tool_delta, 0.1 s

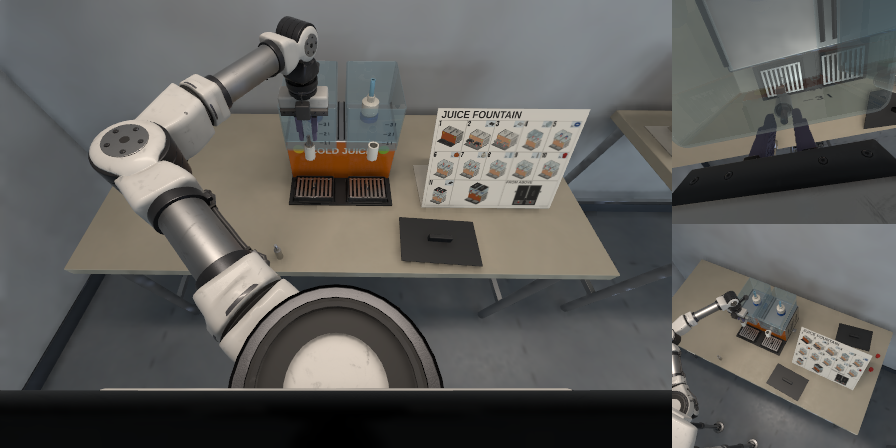R -73 471 571, 1 100 0, 100 -1 -1, 24. Base. Head 0 58. Camera 723, 0 85 53, 100 0 0

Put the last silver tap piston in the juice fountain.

R488495476500500500505 B500500500 E500500
